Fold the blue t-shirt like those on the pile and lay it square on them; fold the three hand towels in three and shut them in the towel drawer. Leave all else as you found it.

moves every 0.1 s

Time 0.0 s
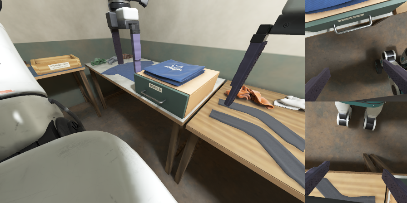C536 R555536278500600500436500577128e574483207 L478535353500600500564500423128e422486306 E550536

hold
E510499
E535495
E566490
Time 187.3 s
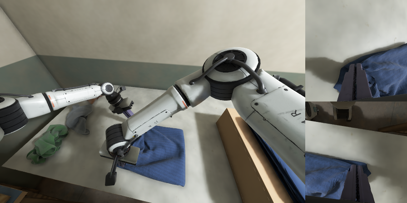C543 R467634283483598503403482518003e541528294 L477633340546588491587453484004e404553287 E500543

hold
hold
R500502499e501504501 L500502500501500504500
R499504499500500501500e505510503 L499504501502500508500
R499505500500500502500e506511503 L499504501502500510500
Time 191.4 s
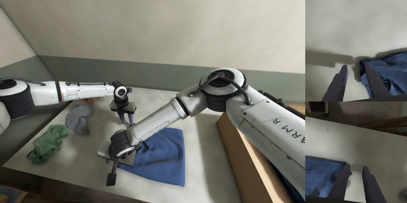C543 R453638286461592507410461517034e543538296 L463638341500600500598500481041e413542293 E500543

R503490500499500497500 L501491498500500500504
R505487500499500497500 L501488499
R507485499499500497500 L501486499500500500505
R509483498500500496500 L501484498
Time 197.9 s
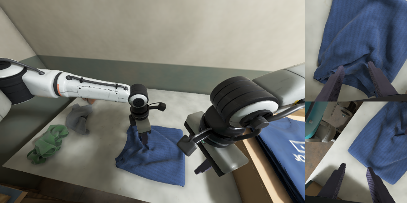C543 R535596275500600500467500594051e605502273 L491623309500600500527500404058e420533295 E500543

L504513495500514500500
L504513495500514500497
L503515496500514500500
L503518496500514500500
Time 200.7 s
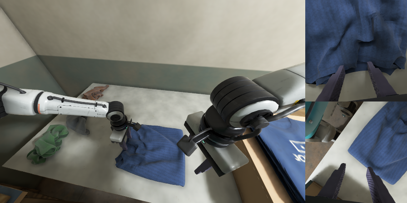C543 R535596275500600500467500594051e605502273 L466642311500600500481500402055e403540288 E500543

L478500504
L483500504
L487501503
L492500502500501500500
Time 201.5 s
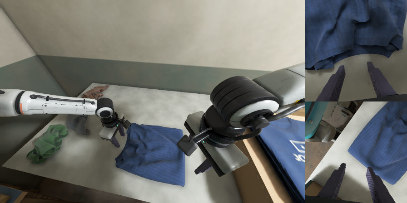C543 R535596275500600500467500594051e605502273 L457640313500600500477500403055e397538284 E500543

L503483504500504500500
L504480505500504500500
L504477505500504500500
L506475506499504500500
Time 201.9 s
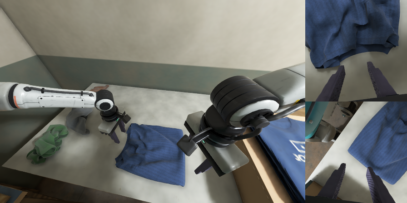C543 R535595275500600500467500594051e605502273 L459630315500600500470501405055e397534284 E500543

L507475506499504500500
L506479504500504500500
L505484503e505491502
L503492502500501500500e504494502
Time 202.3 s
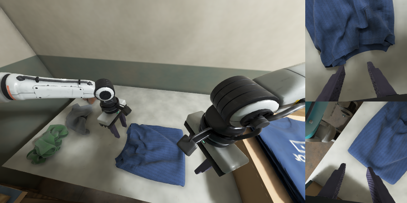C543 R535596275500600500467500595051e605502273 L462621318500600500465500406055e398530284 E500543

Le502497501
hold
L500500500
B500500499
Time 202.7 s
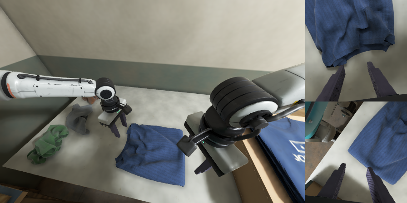C543 R535596275500600500467500595051e605502274 L462621318500600500465500406055e399529285 E500543

B500500490
B500500474
R501500500 L501500500 B500500457
B500500445
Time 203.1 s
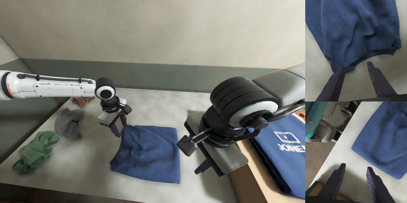C543 R535596275500600500467500595051e604502276 L462621318500600500465500406055e397529282 E500543

L501500500 B500500439
B500500439
B500500445
L500500500 B500500456
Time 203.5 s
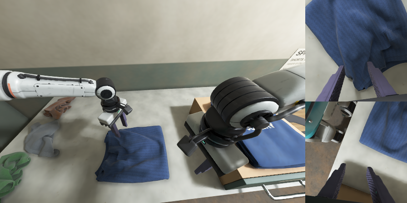C543 R535596275500600500467500594051e604502275 L462621318500600500465500406055e397529283 E500543

B500500472
L499500500
L498500500
hold
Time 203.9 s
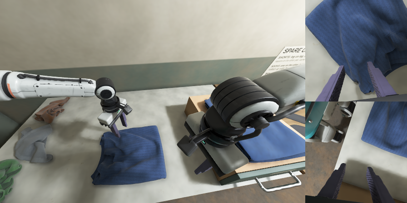C543 R535596275500600500467500594051e606502273 L462621318500600500465500406055e399529285 E500543

hold
hold
R500501500 L500501500
R500506500e500506500 L500506500e500506500
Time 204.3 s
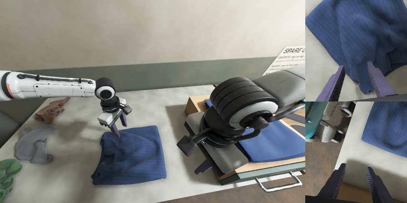C543 R535596275500600500467500595051e605502274 L462621318500600500465500406055e398529285 E500543

R500514500e500514500 L500514500e500514500
R500519500e500519500 L500519500e500519500
R500519500e500520499 L500519500e500519500
R500514500e501515499 L500514500e500515500
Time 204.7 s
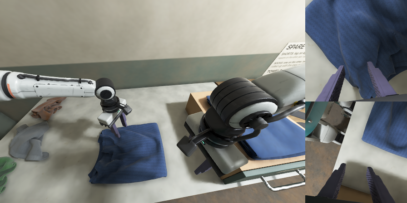C543 R535596274500600500467500594051e605501273 L462621318500600500465500406055e399528285 E500543

hold
hold
hold
hold
hold
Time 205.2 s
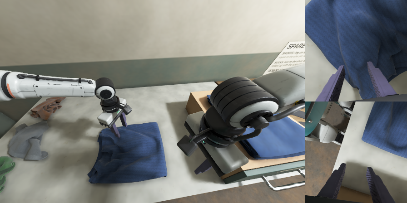C543 R535596275500600500467500595051e605502273 L462621318500600500465500406055e398529285 E500543

R498500500500503500500 L504498502500502500500
R496501501500508500500 L509496504500505501500
R495501503499512501500 L513494506499508501500
R494502503499515501500 L517493508499511501500
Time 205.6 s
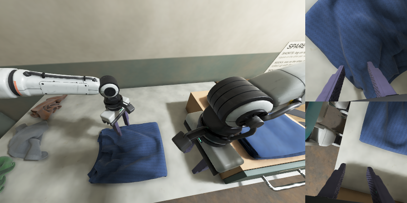C543 R534596275500600499478500598051e604502274 L465619319499600499458499409055e402529287 E500543

R492503503499516501500 L518493508499511502500
R492504503499516501500 L517494508500511502500
R493504503499517502500 L517495508500511501500
R493505502500517502500 L517495507499511501500
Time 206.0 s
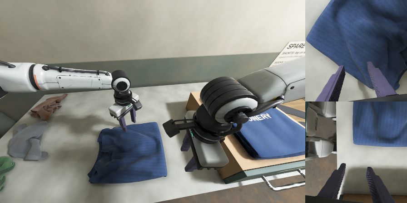C543 R530598277498600498503502600051e602502276 L473617323497600499443497418055e411528291 E500543

R493506502500516501500e492496503 L518496507499511501500
R493506502499516501500e491496503 L517497507500511502500
R492506503499516501500 L516498506500511502500
R492507502499516501500 L516498506499511501500
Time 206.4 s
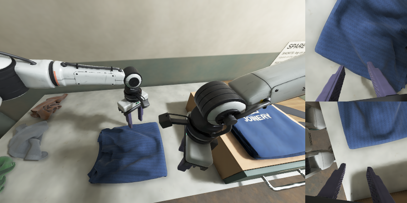C543 R527600278496600498528503596051e598501278 L481615326494600498430494429055e420529295 E500543

R493507502499516501500 L515499506499511501500
R493507502500517502503 L515500505500511501500e518498504
R494508501500517502500 L515500504500511501500
R493508501499516501500 L514499504500512501500
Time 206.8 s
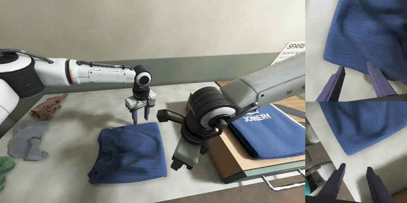C543 R524604278493600498552505585051e595501280 L487615328492600498419492442055e428529297 E500543

R493509501499516501500 L514500504499512501500
R493509501499516501500 L514500504499511502500
R494509500498516502500 L514501503499509502500
R494510501498516502500e494501503 L513502502499508502500
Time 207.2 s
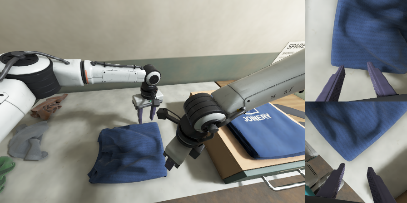C543 R521608279491600498571508569054e592502282 L494615330489599498410489457055e436530298 E500543

R493511501498516502500 L513504502499508502500
R493512501498516503500 L513506502499508502500
R494514500497516503500 L512508502499508502500
R494515500497516503500 L512509502499508502500
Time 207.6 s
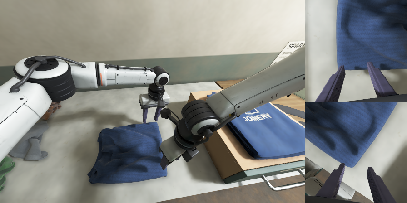C543 R518613279487599497586513549054e589504284 L499617330485599497406485469055e444533298 E500543

R493516500498516502500 L512510502499508502500
R493517500498516502500 L511512502499508502500
R494517500498516503500 L511513502499508502500
R495517500497515503500e499516507 L510513502499508502500
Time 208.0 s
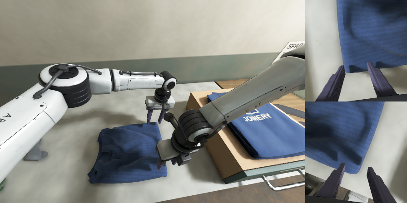C543 R515621279482598497595518526054e586508288 L504622331481598497404481481055e453537298 E500543

R496514499498512502500e502518507 L508510502499506502500
R497510500499509501500e504516505 L506507501499504501500
R498505500 L503504500
L501502500500501500500
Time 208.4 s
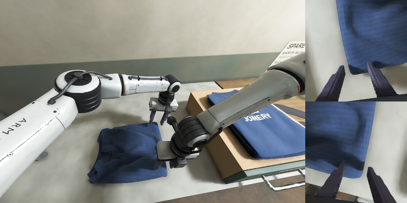C543 R513626279480598497597520512054e587515290 L507626332479598497403479488055e458540297 E500543

R499500500500500500500 L500500500
R500500500
L500500500
R500502500 L500502500
R500505500 L500505500
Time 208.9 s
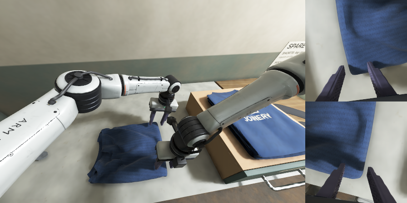C543 R513626279480598497597520512054e587515290 L507626332479598497403479488055e458541297 E500543

R500509500 L500509500
R500511500e503515504 L500511500e502503499
R500511500e506519504 L499511501
R500512500e504516504 L499511501
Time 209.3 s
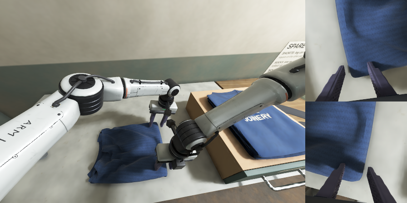C543 R513630279480598497597520512054e588521292 L507630332479598497403479488055e459542296 E500543

R500512500 L499512500
R500511500 L499512500
R500509500 L500509501
R500506500e504510501 L500507500
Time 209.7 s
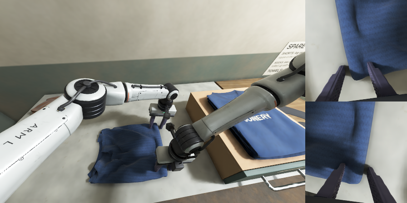C543 R513635279480598497597520512054e587526293 L506635332479598497403479488054e460546296 E500543

R500505500e505511500
Re503507500
R500505500 L500505500
hold
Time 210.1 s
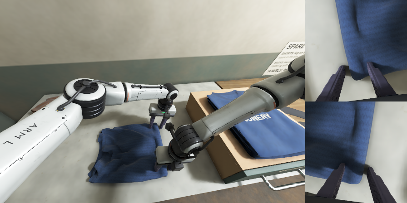C543 R513635279481598498597519512054e588527293 L507635332480598497403480488054e460546296 E500543

R500505500499500501494 L500505500500500501494
R499505500 L499505500
R498505500500500502488 L497505500500500500488
R497504500 L495504500
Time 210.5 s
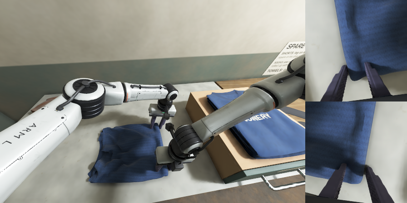C543 R513635279481598498597519512042e587527293 L506635332480598498403480488042e459546297 E500543

R493504499499500502488 L494503500499500501494
R495503500 L493503499
R495502500499500502491 L495502499500500501491
R494502500500500502490 L495502499
